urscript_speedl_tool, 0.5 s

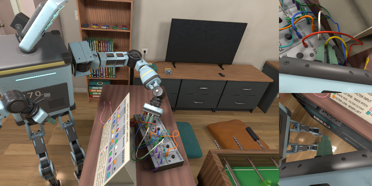R -379 596 610, 33 85 41, 77 0 -63, 0. L 91 710 729, -32 70 -64, -89 1 46, 8. Base. Camera 781, 4 55 83, 100 -7 0

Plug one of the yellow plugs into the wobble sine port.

speedl(in_tool([0.000, 0.000, 0.000, 0.00, 0.00, 0.00]), a=5) # right
rq_move(254) # right
speedl(in_tool([-0.012, 0.000, 0.013, -0.01, -0.06, 0.00]), a=5) # left
rq_move(255) # left
set_base([0.000, 0.000, 0.000])
